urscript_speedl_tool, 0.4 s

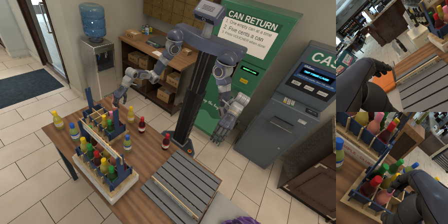R -217 803 893, 0 100 -2, -63 -2 -78, 40, tips 15 19 125, 24 74 126, 6 74 125, -10 40 66, -22 40 59. L 376 666 580, -15 97 -19, 59 24 77, 96, tips 15 12 123, 21 -106 124, 4 -106 125, -13 -107 122, -28 -104 102. Base. Camera 1013, 11 67 73, 99 -15 0

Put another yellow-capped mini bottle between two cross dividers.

speedl(in_tool([0.018, -0.188, 0.039, 0.01, -0.03, 0.02]), a=5) # right
rq_move(149) # right
set_thumb([0.000, 0.000, 0.000]) # right
set_index([0.000, 0.000, 0.000]) # right
set_middle([0.000, 0.000, 0.000]) # right
set_ring([0.000, 0.000, 0.000]) # right
set_little([0.000, 0.000, 0.000]) # right
speedl(in_tool([-0.001, 0.001, 0.000, 0.00, 0.00, 0.00]), a=5) # left
rq_move(0) # left
set_thumb([0.000, 0.000, 0.000]) # left
set_index([0.000, 0.000, 0.000]) # left
set_middle([0.000, 0.000, 0.000]) # left
set_ring([0.000, 0.000, 0.000]) # left
set_little([0.000, 0.000, 0.000]) # left
set_base([0.000, 0.000, 0.000])
